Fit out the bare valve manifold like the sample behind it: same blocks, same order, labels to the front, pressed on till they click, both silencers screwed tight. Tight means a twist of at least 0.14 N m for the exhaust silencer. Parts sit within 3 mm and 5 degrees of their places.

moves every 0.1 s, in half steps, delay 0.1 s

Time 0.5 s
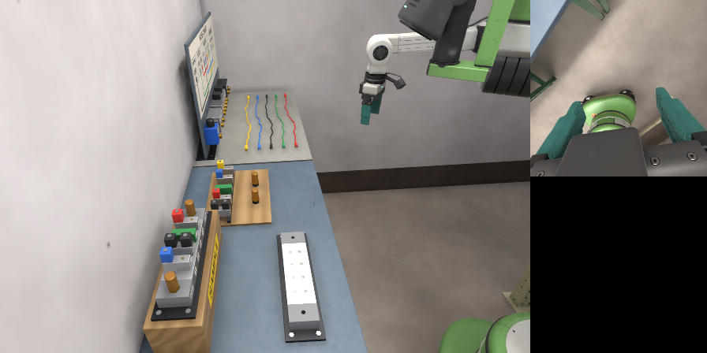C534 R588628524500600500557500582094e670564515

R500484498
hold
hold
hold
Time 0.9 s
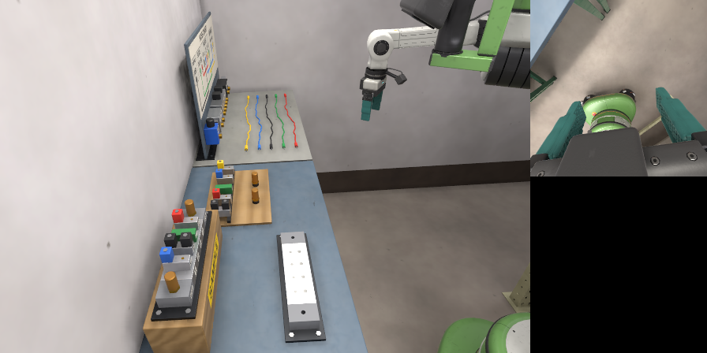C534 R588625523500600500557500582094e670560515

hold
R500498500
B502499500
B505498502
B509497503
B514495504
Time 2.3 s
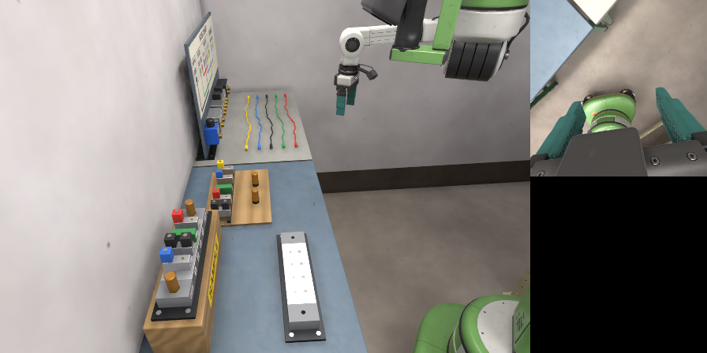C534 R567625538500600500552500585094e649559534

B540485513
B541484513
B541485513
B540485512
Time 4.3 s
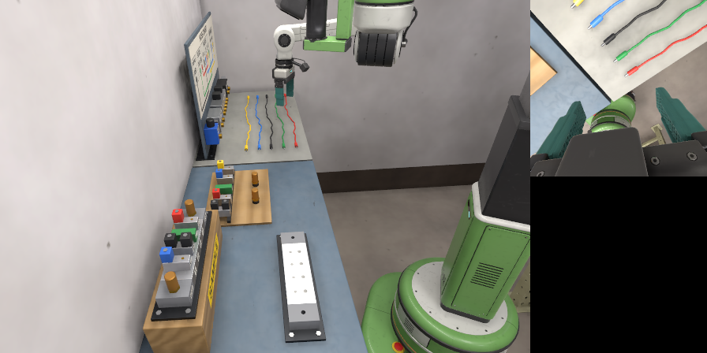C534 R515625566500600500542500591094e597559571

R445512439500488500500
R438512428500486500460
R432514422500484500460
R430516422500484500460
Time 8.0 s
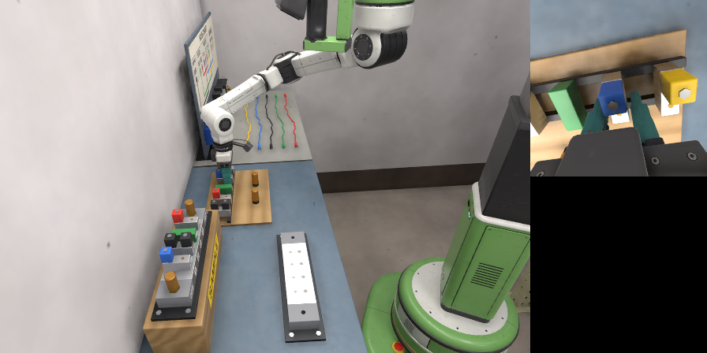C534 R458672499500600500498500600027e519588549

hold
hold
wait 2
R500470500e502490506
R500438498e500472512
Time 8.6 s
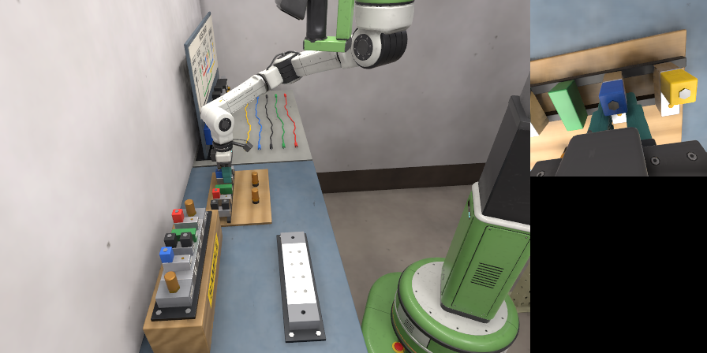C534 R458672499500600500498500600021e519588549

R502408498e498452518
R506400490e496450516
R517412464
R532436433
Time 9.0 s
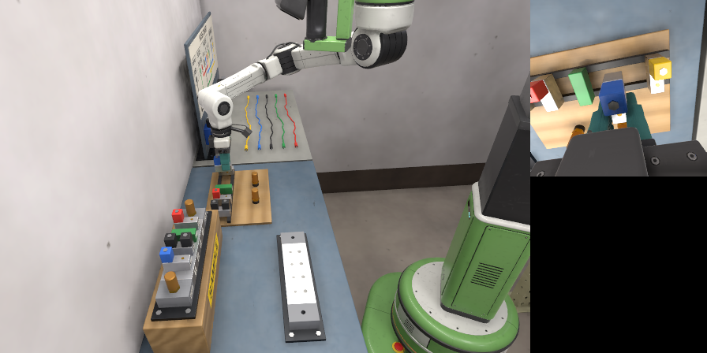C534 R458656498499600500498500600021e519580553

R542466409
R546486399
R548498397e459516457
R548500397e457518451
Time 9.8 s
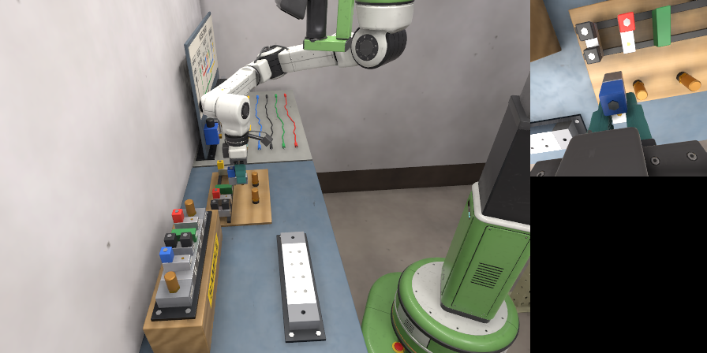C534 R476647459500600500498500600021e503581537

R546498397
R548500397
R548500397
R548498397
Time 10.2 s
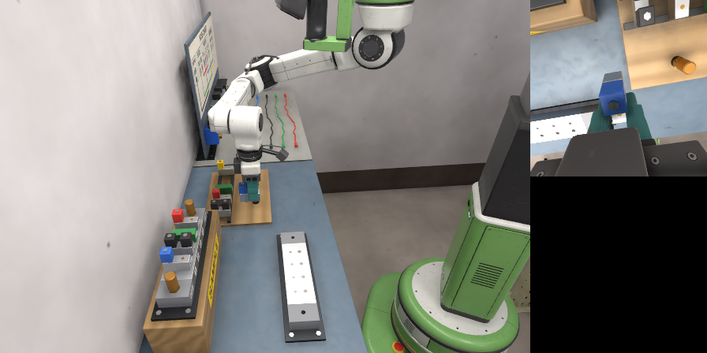C534 R486647438500600500498500600021e493584520

R548498397
R548498397e481518394
R546500397
R548500399
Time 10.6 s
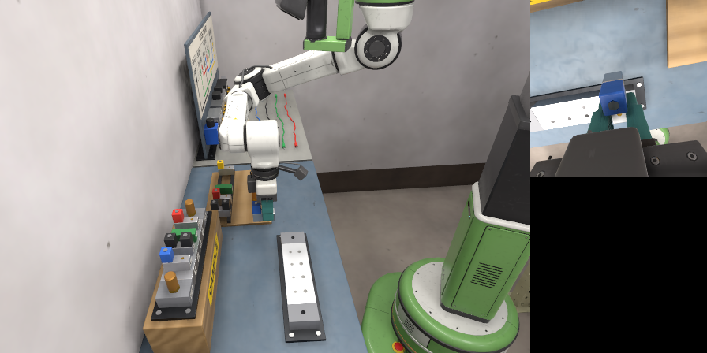C534 R496647416500600500498500600021e487587498

R548498397
R548498397
R546502397
R546512401e520510396
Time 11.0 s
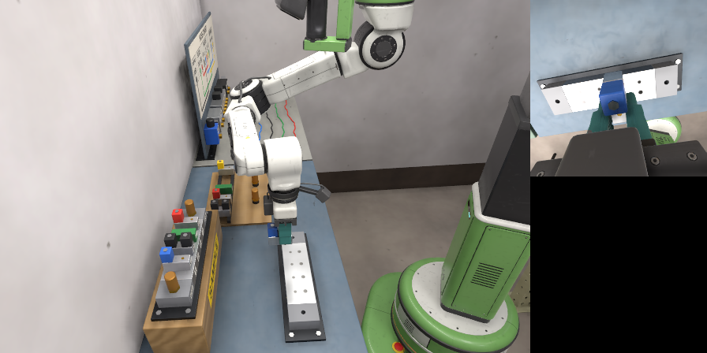C534 R506647394500600501498499600021e486588474

R538534417498502500500e528522417
R529554439
R515558468
R504550490
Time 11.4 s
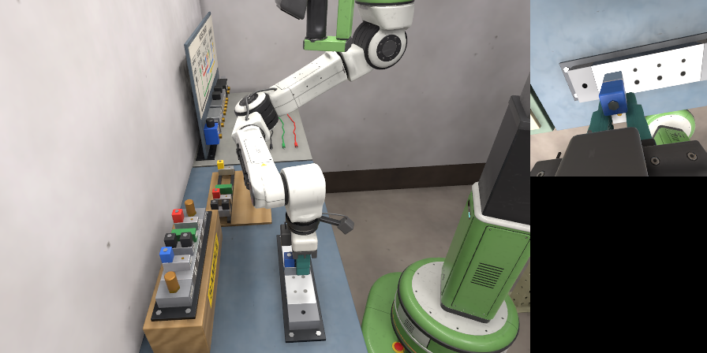C534 R515653377500600501498499600021e491591455

R500530502
R498510502
hold
hold
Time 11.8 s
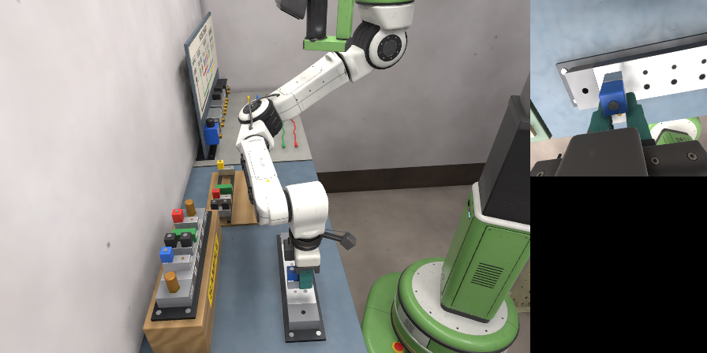C534 R515661375500600500498500600021e493594454

R502506502
R504512502502498500500
R504516502
R504516502
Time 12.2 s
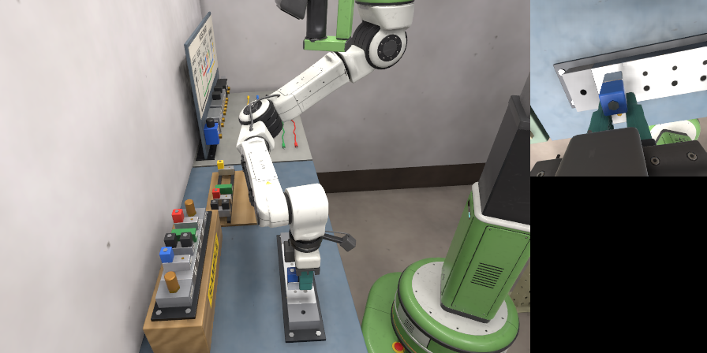C534 R515662375500600501498499600021e493595454

R502518502
R502516502
R500516500
R500516500
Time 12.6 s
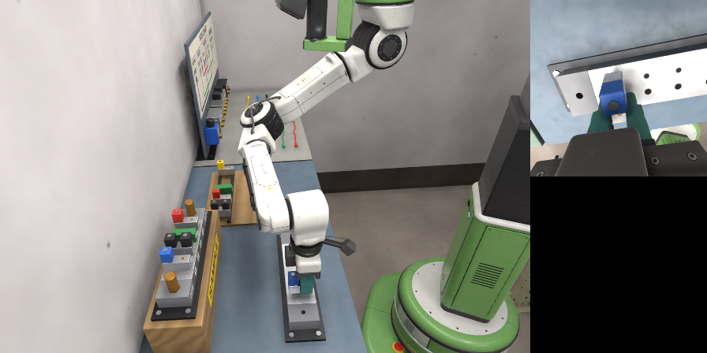C534 R516666376500600501498499600021e494596454

R500522500
R500524500
hold
hold
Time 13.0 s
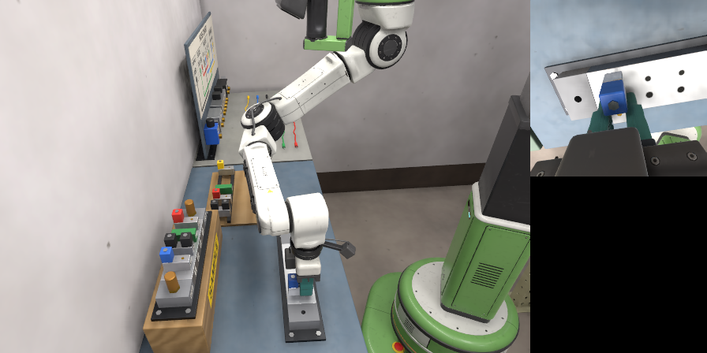C534 R516668376500600501498499600021e494597454

R500506500
R502498500
R502496500
hold
hold
R500498500
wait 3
R500500500500500500514
R500500500500500500507
hold
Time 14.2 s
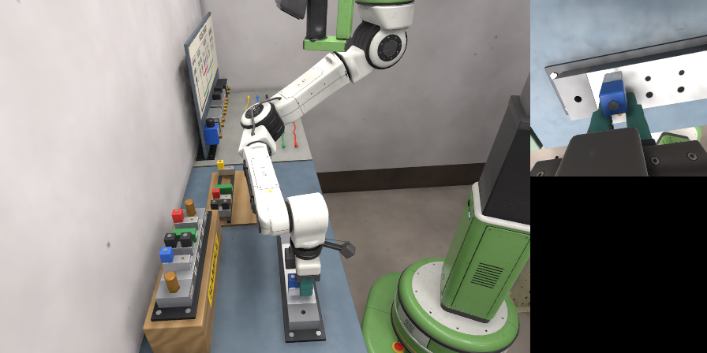C534 R516668376500600501497499600021e494597454

hold
hold
hold
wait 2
R502468500
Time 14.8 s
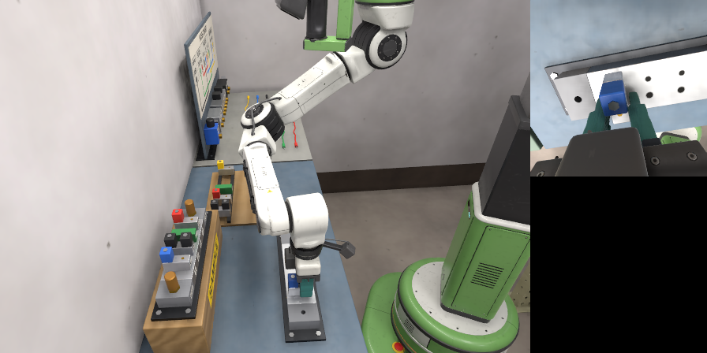C534 R516668376500600501497499600028e494597454

R500434502
R494408506
R488404516
R469426543e473468547
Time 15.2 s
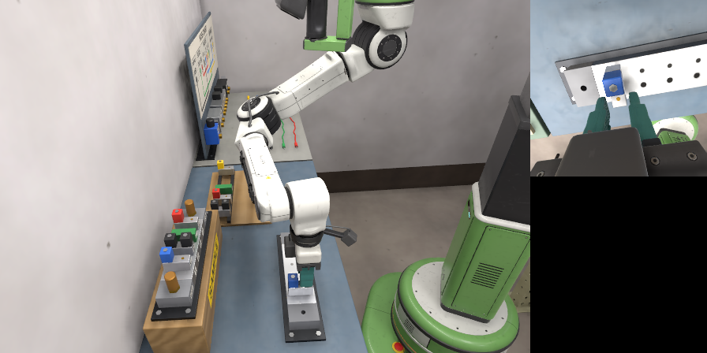C534 R515656376500600500497500600028e491591455

R448456571500500498515e474486579
R434484586e480496598
R432498588e486496600
R432506590e494500600
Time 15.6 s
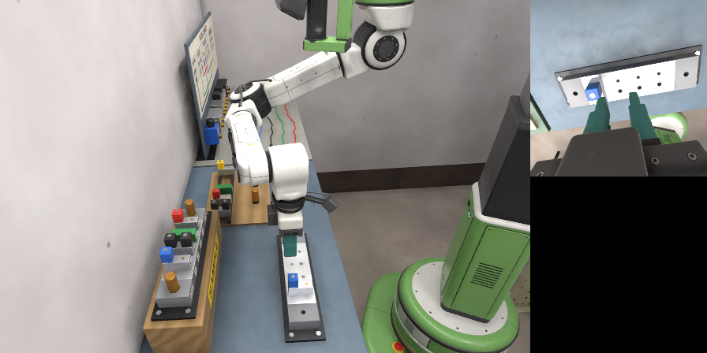C534 R506645389500600500498500600028e486587469

R432508590
R432506590
R432506590
R430506590
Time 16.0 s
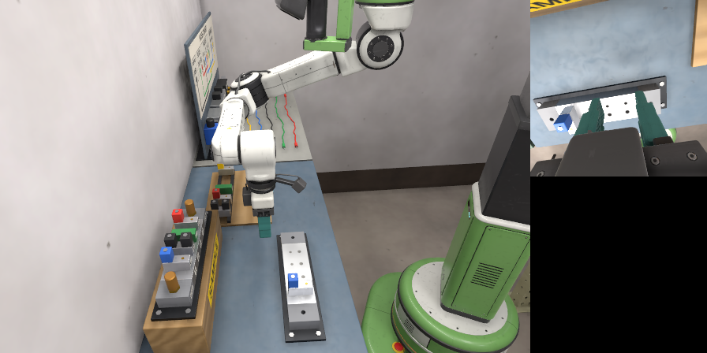C534 R491647408500600500497500600043e486586490

R430506590
R432506588e520496579
R432504588
R432504588
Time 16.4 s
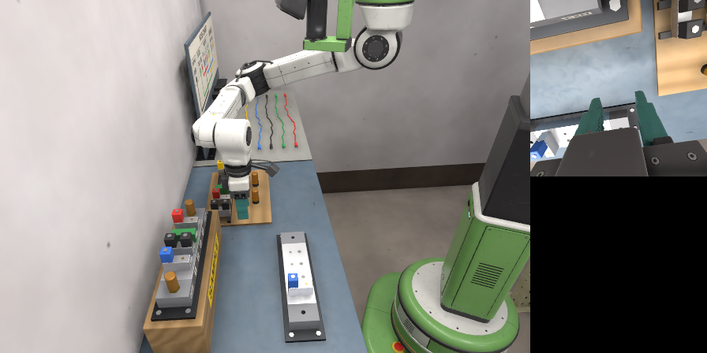C534 R477648427500600500497500600043e489584509

R432506590
R436514584
R442520577
R459528553e517512524
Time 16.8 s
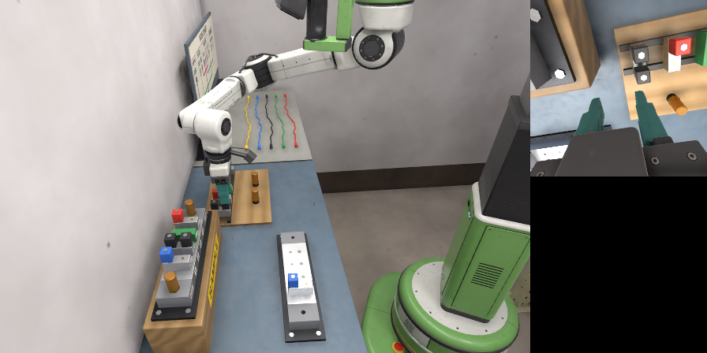C534 R462650446501600500498500600043e493582522

R475530531
R492522514
hold
R500500498
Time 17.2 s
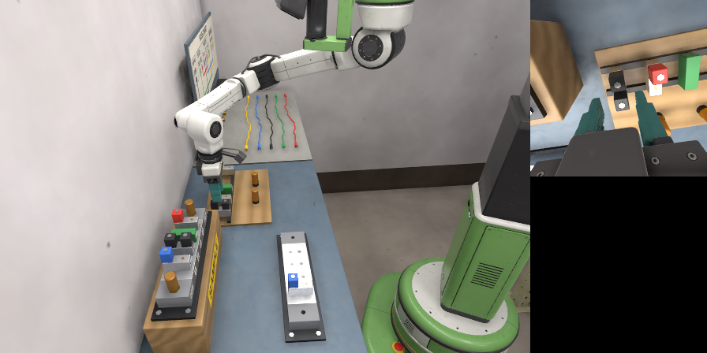C534 R456655454501600500498500600043e496584525

hold
R500502498
R502522500500500502500
R502542498
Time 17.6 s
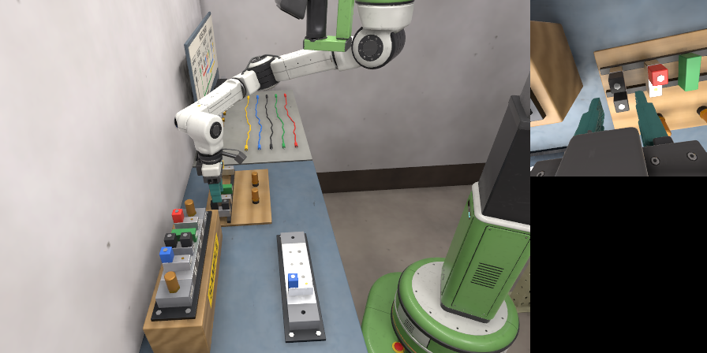C534 R456656454500600500498500600043e496584525

R502548498
R500540498
R500522500
R502508500
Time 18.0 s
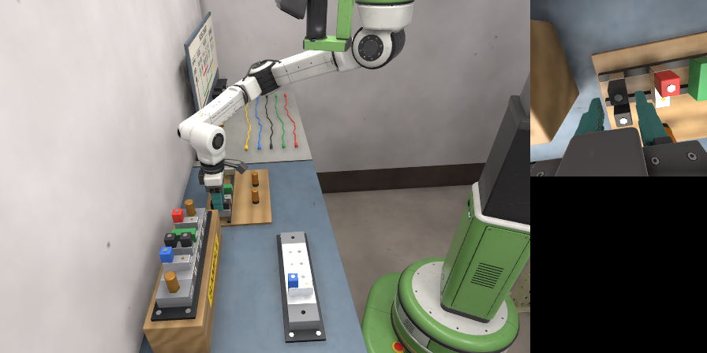C534 R456665453500600500497500600043e497588523

hold
R500498500500500500460
R500498500500500500460
R500498500500500500460
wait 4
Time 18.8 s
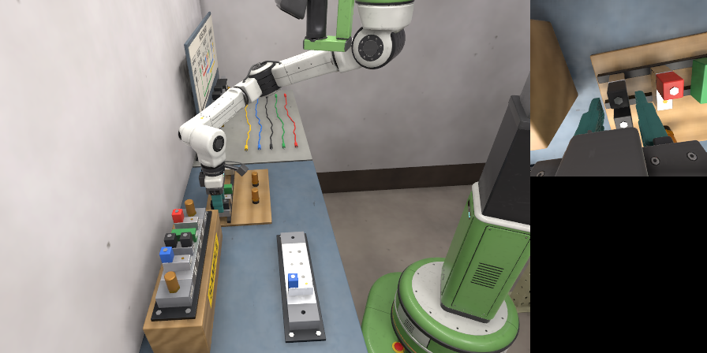C534 R457666453500600500497500600043e497589523

hold
R500500500500500500460
hold
hold
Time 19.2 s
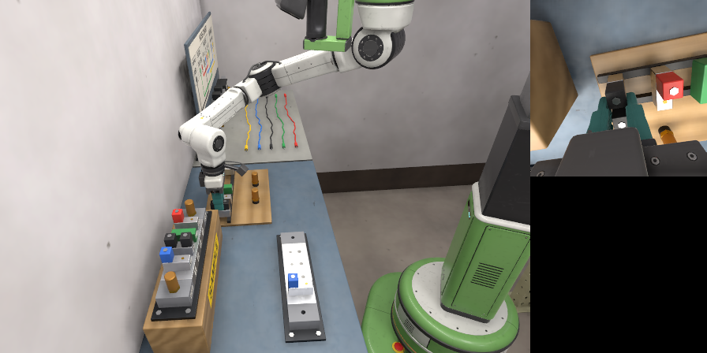C534 R456666453500600500497500600022e497589523

hold
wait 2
R500470500
R502440498
R514418484e490466508
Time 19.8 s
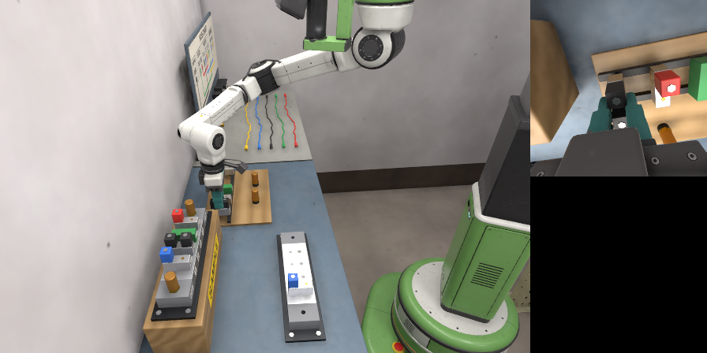C534 R456662453500600500497500600022e497588523

R529418467e486470496
R549442441e481482476
R562470423e479496459
R572490414
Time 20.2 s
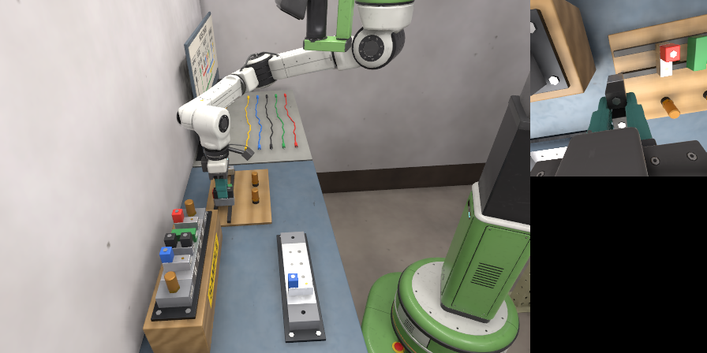C534 R464648444500600500497500600022e494582523

R572496414
R572500414
R572500414
R572498414e484518422
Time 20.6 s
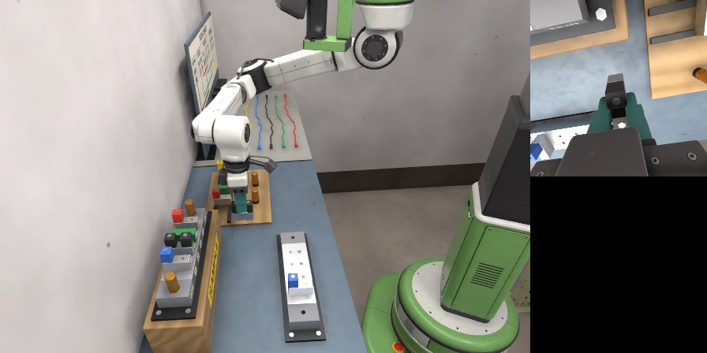C534 R479647426500600501497499600022e489583510

R572498414e488520418
R572498414e490514412
R572498414e494510408
R572500414e500514404
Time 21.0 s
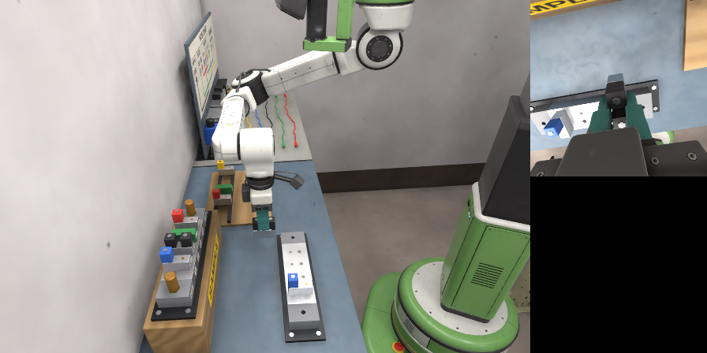C534 R494647408500600501497499600022e486586492

R572502414
R568514420
R558526431
R539538455
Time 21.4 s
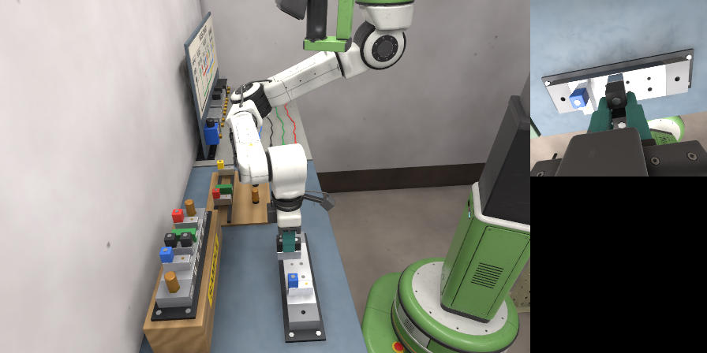C534 R508650390500600501497499600022e487589472

R521540476
R506526492
hold
hold
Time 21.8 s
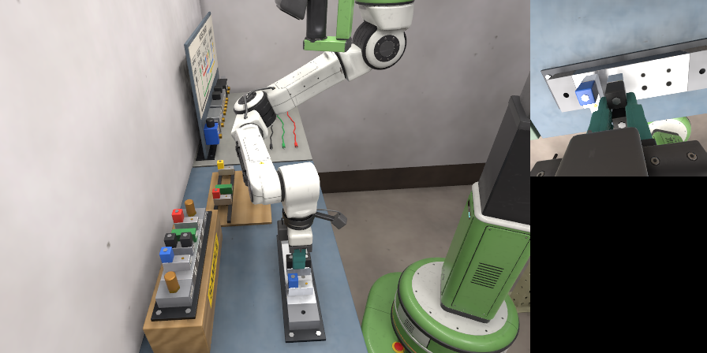C534 R512656386500600500497500600022e489592465

hold
R502504502
R504510504
R504516502
R502516500
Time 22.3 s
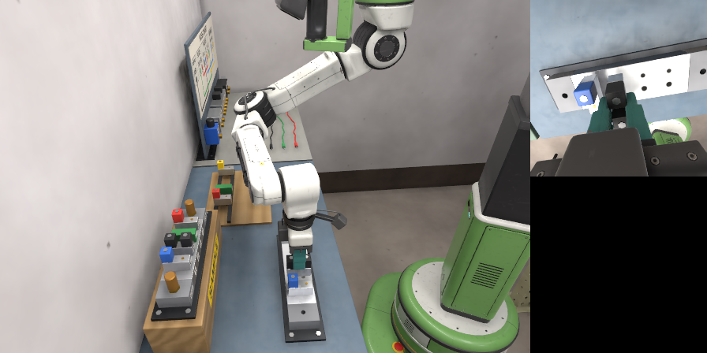C534 R513657386500600500497500600022e489593465

R500516500
R498518502
R498524502
R498532502
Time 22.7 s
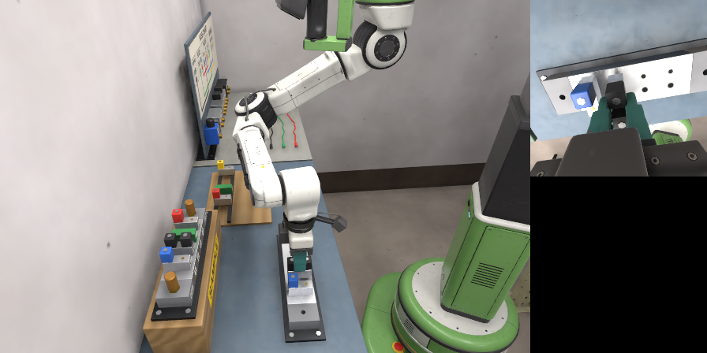C534 R513659386500600500497500600022e490593465

R502522500
hold
R502506500
R502496502
Re502506502
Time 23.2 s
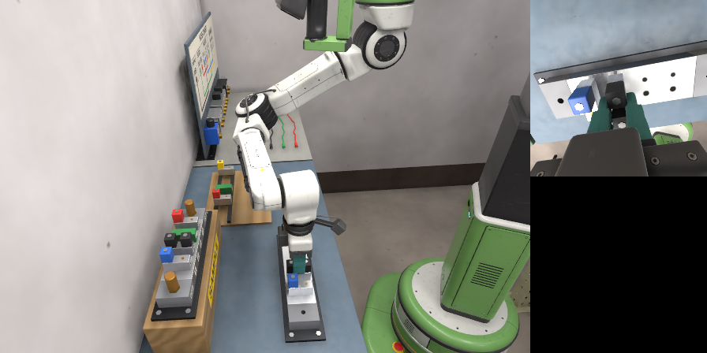C534 R512661386500600500497500600022e490594465

R502494500
hold
hold
R500498500500500500500
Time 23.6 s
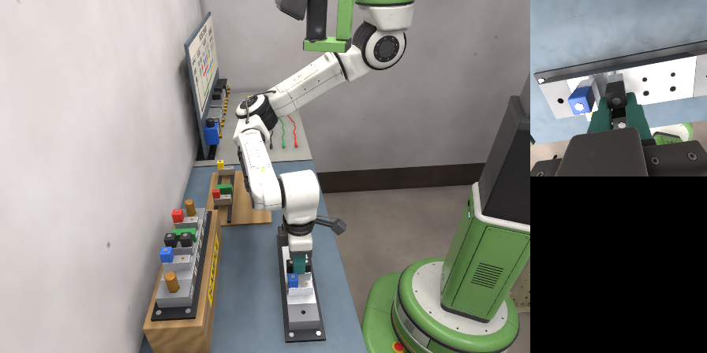C534 R512661386500600500497500600022e490595465

hold
hold
hold
R500500500500500500514
R500500500500500500507
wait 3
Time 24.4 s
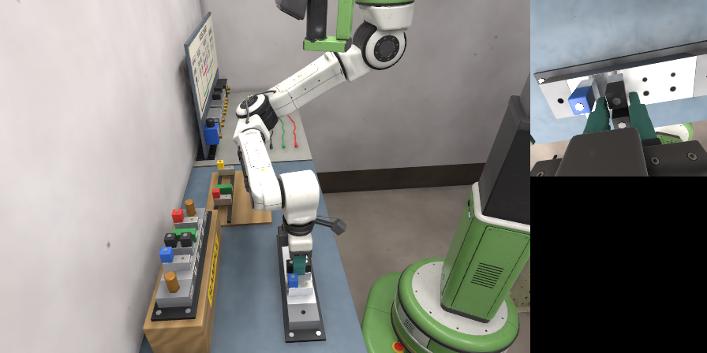C534 R512661386500600500497500600029e490595465

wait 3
R502468502
R500440506
R483430530
R467442555
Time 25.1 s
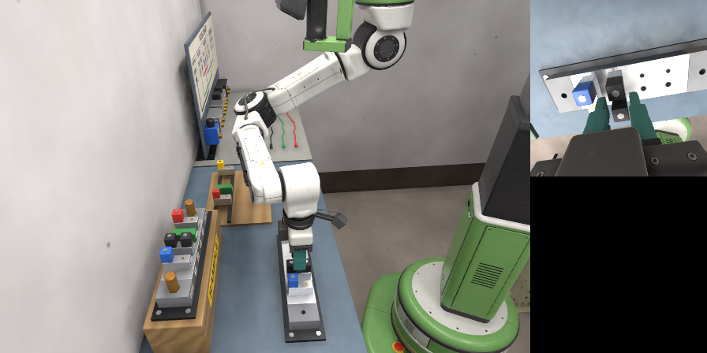C534 R512655387499600500497500600029e489592466

R454464577e486488588
R450486589500500498514e494496600
R446500595e499494608
R444502595e505490604
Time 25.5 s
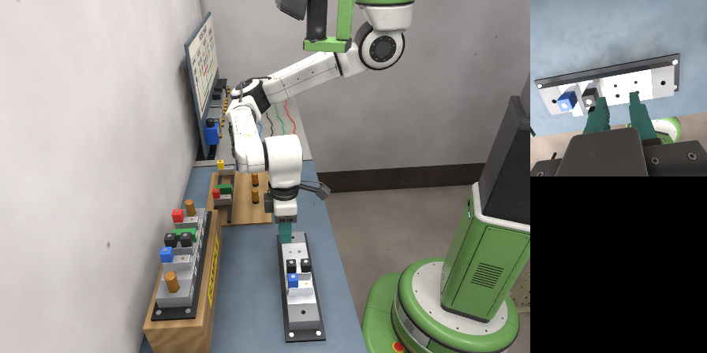C534 R504647401500600499497501600029e486589482

R446502593e512492600
R446504593e518492596
R446504595e522488595
R446502595e526486591
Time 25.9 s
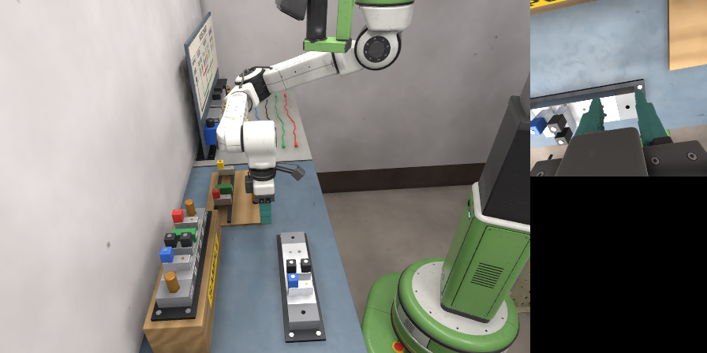C534 R492648421500600499497501600043e488587504

R446502595e530486585
R444502593e532486579
R444504593
R446504595502502500500
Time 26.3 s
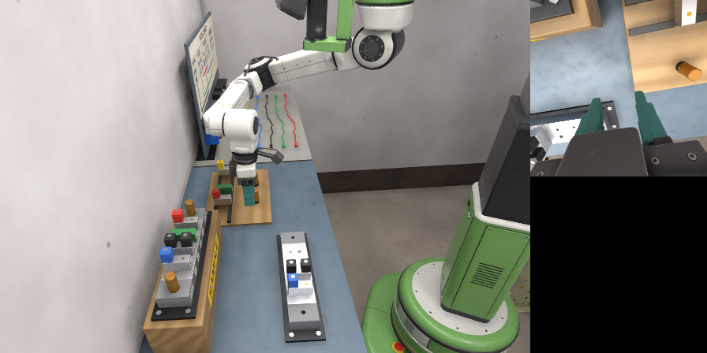C534 R481648441500600499497501600043e495584523

R446502595
R446502593
R444502593e537494551
R446504593e535496545
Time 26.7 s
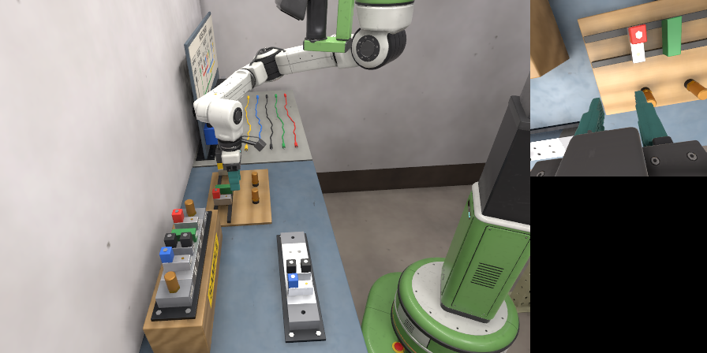C534 R469649461500600500498500600043e502580536

R450510587
R454516577500500502500
R467526555
R481530534
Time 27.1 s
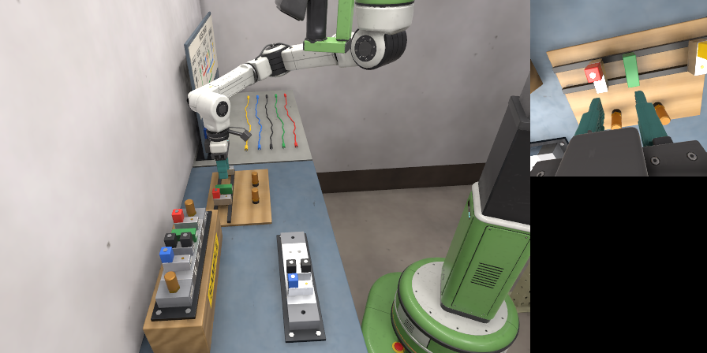C534 R458651479500600500498500600043e508579544

R494522512
R498508504
hold
hold
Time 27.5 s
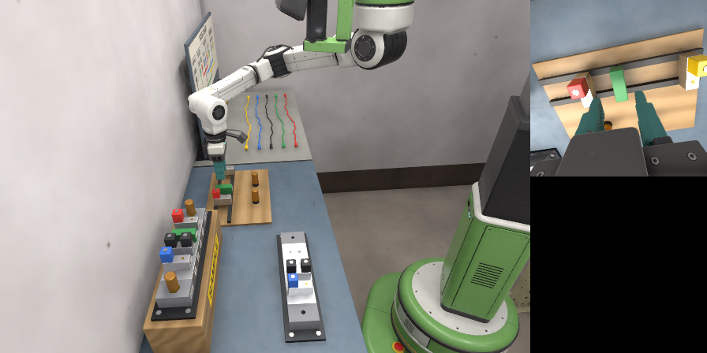C534 R456656484500600500498500600043e510581545

hold
hold
hold
R500498498
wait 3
R502520500
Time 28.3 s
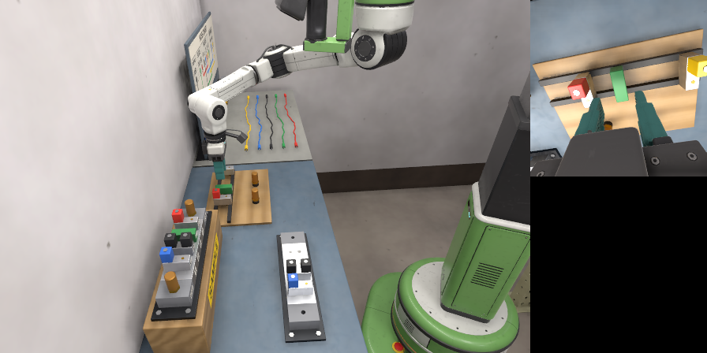C534 R456655484500600500498500600043e509581545

R504544502500498500500
R502562502
R502566500
R500556498
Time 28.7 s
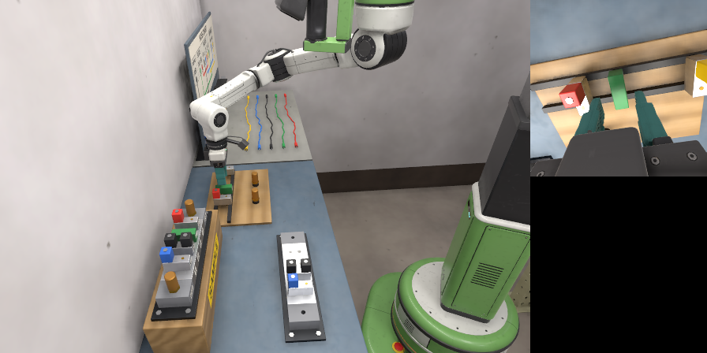C534 R456663484500600500497500600043e510585543

R502542500e504528488
R500522500500500500500
hold
hold
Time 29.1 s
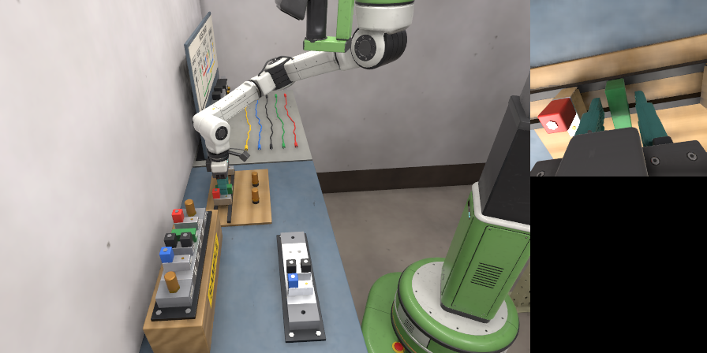C534 R456673484500600500497500600043e511590541

R500498502500500500460
R500498502500500500460
R500498500500500500460
R500498498500500500461
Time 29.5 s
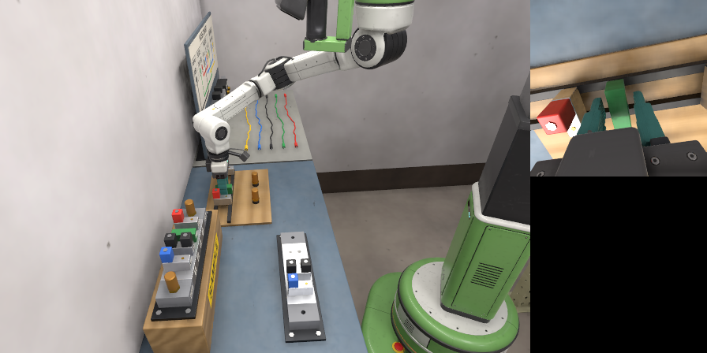C534 R456673484500600500497500600035e511590541

hold
R500500500
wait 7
R500500502
hold
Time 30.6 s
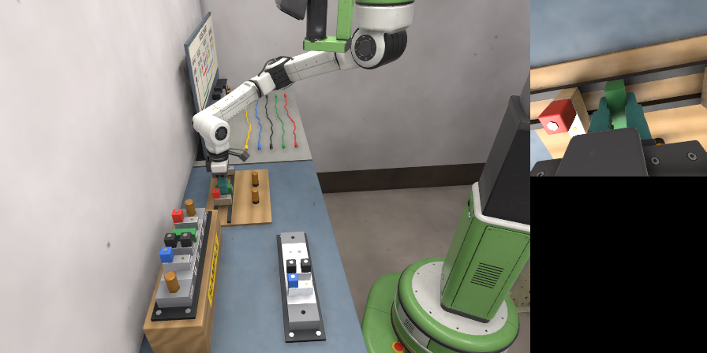C534 R456673484500600500497500600021e511590541

hold
hold
R502472500
R502442500
